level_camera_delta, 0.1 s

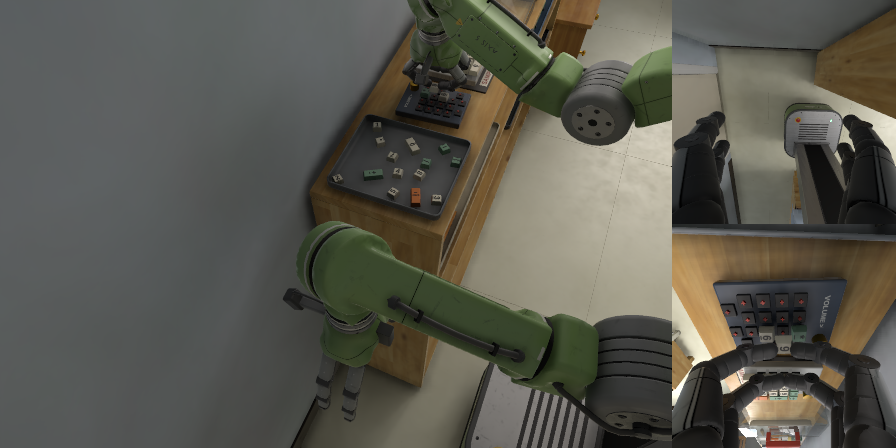R 139 699 818, 12 95 30, -92 -1 39, 11, tips 18 -13 131, 18 14 131, -18 6 130, -18 -7 130. L -32 686 248, 0 100 0, 43 0 90, 126, tips 18 74 147, 18 -74 147, -18 -74 147, -18 74 147. Base. Camera 749, -8 82 56, 100 9 0

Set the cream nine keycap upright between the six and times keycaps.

R501510500500499500489t500503498i500496498m500498499r500502499 L500500500 B500500500
